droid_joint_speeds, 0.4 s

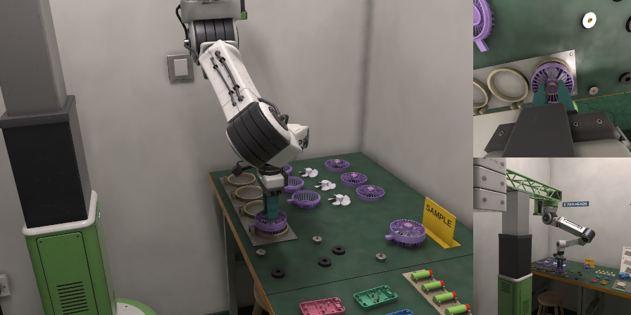R joints 92 74 -139 140 -139 75 -118, 453 -58 65, 0 0 -100, -1 -100 0, 24. Torso joints 530. Base. Camera 129 -1095 672, 20 90 -38, 97 -24 -4

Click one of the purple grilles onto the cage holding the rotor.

[0.00, -0.04, -0.04, -0.08, -0.02, -0.04, -0.04, 0.88, -0.001, 0.000, 0.000, 0.000]
